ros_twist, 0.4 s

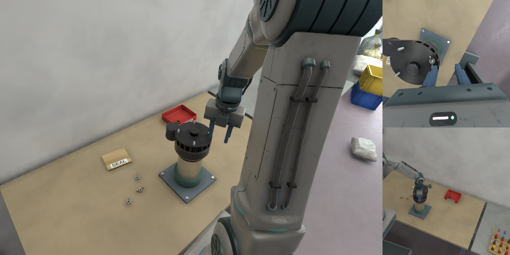R 309 -276 1047, 0 0 -100, -92 -40 0, 41. Base. Camera 64 210 1529, 45 -61 -65, -75 -66 10

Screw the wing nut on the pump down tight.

twist: {linear: {x: 0.074, y: -0.045, z: -0.013}, angular: {x: 0.01, y: -0.01, z: 0.26}}
gripper: {position: 0.042}
cmd_vel: {linear: {x: 0.000, y: 0.000}, angular: {z: 0.000}}
